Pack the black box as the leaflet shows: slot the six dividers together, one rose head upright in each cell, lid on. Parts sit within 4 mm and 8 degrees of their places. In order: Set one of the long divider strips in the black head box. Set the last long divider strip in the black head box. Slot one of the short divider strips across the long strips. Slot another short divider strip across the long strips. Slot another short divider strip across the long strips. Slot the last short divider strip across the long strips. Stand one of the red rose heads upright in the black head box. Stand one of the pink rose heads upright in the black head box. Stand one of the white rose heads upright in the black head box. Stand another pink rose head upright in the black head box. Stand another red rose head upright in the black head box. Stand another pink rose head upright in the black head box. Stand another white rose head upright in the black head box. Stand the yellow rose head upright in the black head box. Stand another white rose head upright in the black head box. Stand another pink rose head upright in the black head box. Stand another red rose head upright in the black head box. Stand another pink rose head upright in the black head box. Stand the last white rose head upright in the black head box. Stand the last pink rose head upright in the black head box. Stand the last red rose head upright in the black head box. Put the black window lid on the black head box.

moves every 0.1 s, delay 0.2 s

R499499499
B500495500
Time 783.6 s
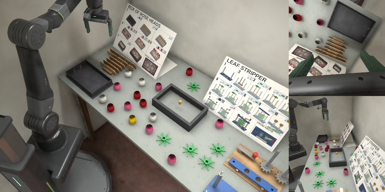C550 R443710527500600500403500525110e389653452

B501483500
R502500499 B502468500
B503455499
B503447499
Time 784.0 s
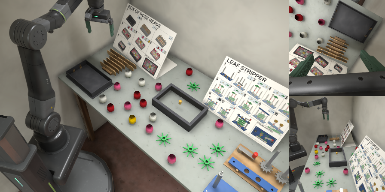C550 R446709526500600500403500525110e392653451

B503445500
B502449500
B502459499
B502472499
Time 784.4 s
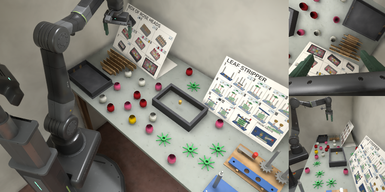C550 R470710522500600500403500526110e413653447

B501487500
hold
hold
hold
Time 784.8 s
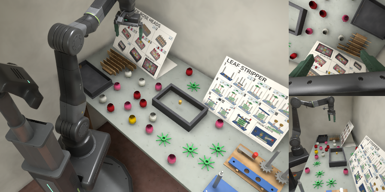C550 R481710519500600500403500526110e426653444

hold
hold
hold
R495499507500497500460
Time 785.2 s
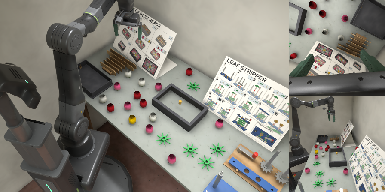C550 R480710519500600500403500526110e426653444

R490499517500494500460
R484500531500490500460
R479500542500486500500
R475500550500483500460
R473501552500481500460
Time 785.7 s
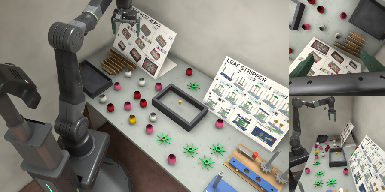C550 R476710527500600500401500517109e427655449

R475507548501481500460
R479515540501482500468
R486530525501482500500
R493545513501481500500
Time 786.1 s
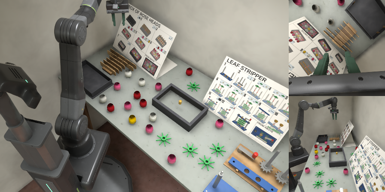C550 R466711549500600499401500490029e427661466

R498554504500481500500
R499559500500482500500
R500561499501482500500
R500560499501481500500
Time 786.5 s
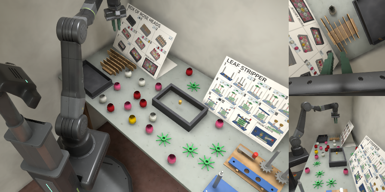C550 R462729557500600499407500462016e426664472

R500556499500482500500
R500551499500485500500
R500538499501488500500
R500525498501492500500
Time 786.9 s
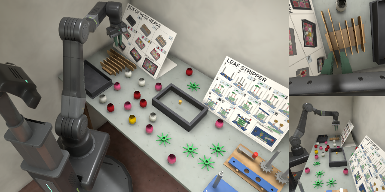C550 R462755557500600500421500438016e427667477

R500511498
R500503499500499500500
hold
hold
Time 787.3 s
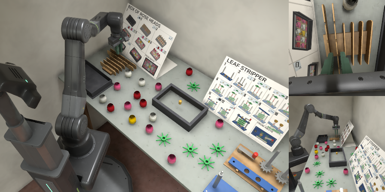C550 R462768557500600500430500429016e428670480

hold
hold
R499499499
hold
hold
R500499499
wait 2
R500505499
R500512499
R500516499
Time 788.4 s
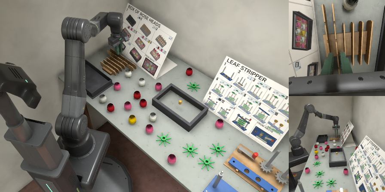C550 R462768557500600500430500429016e428670480

R500515499
R500516499
R500517499
R500516499
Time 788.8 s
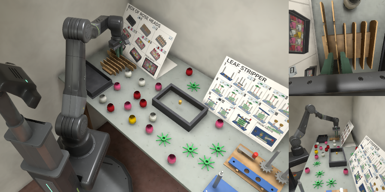C550 R462774557500600500430500429016e428671482

R500512499
R499508499
R499505499500500500484
hold
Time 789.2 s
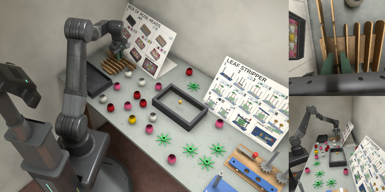C550 R462781557500600500430500429016e429674485

R500500499
hold
hold
hold
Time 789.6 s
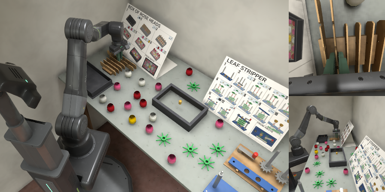C550 R462782557500600500430500429003e429674486

R500498499
R500493499
R500485499
R500477499
R499471499
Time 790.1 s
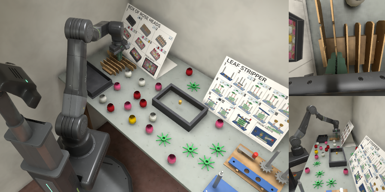C550 R462781557500600500430500429002e429674485

R498464499
R494460496
R484464488
R473474480
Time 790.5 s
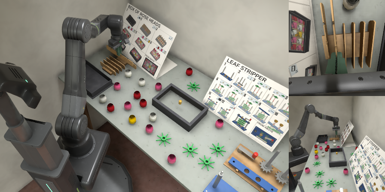C550 R462769557500600500430500429002e428670480

R462486473
R454495468
R451499465500501500500
R450499464
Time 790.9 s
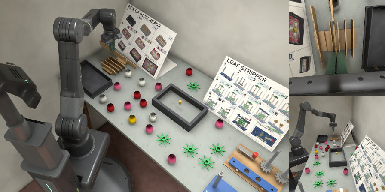C550 R451758549500600500430500429002e422662469

R450499463
R451499464
R454500467
R459501470
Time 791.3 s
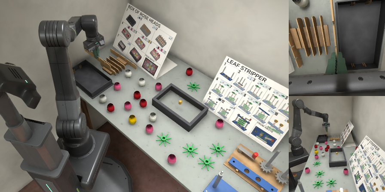C550 R429758534501600501429501429002e413655454

R470504478
R481506486
R492504493
R498501498
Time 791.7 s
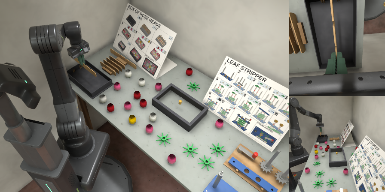C550 R411759522501600501429501429002e409652443

hold
hold
hold
hold
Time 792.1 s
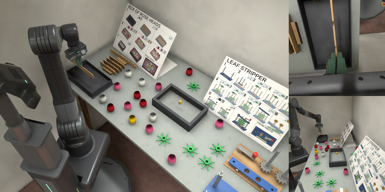C550 R409760520500600500429500429002e409652442

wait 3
R503506498
R505514496
R507522492
R508526490
R508524491
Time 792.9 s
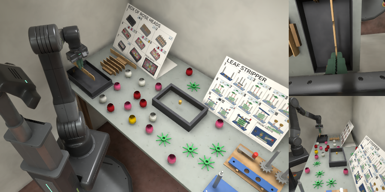C550 R410764519500600500429500429002e409652443

R506518494
R503515496
R501514498
R500515499
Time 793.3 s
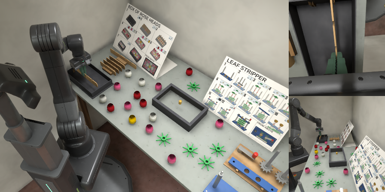C550 R413773516500600500429500429002e409653447

R500515500
R500513500
R500510499
R500506499
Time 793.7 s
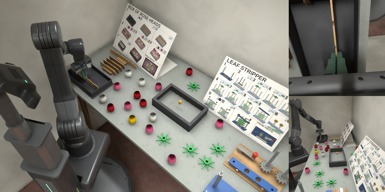C550 R413780516500600500429500429002e408655452

R500504499500500500514
hold
hold
hold
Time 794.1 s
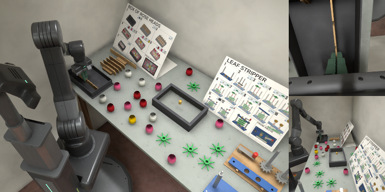C550 R413783516500600500429500429002e408656454

hold
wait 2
R501495500
R501491500
R500487499
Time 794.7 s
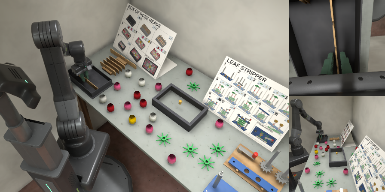C550 R413783516500600500429500429016e408656454

R501483500
R505475504
R512469509
R523475520
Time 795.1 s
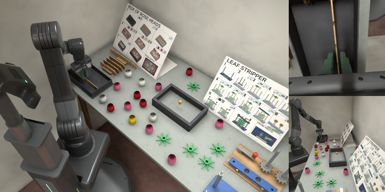C550 R413778516500600500429500429016e408654450

R535487530
R543495537
R546498539
R546500540
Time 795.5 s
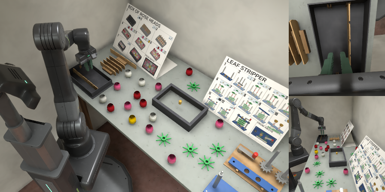C550 R423768524500600500429500429016e412655451

R546500540
R547500540
R546500540
R543501537
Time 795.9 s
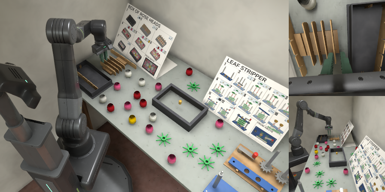C550 R443768542500600500429500429016e419661467

R538503533
R527508523
R515511512
R506507504
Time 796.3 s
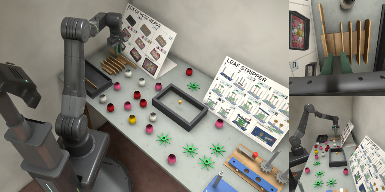C550 R462768558500600500429500429016e428671481

hold
R499500499500499500500
hold
hold
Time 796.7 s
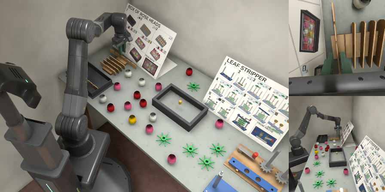C550 R467772561500600500429500429016e431674485

R500499500
hold
R500502499
R500508499
R500513499
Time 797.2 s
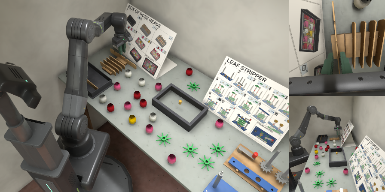C550 R466772562500600500430500429016e431674485

R499517499
R499516499
R500514500
R500511499
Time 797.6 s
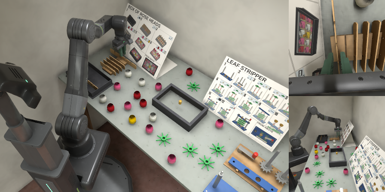C550 R466777562500600500430500429016e431676487

R500507499
R500503499501500500484
hold
hold
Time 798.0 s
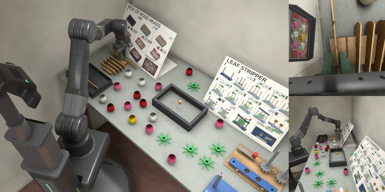C550 R466782562500600500430500429016e432678489

hold
hold
hold
R500495500
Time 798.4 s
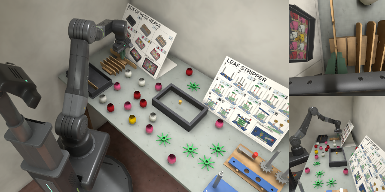C550 R466783561500600500430500429002e432678489

R500488500
R500480500
R500474499
R495472495
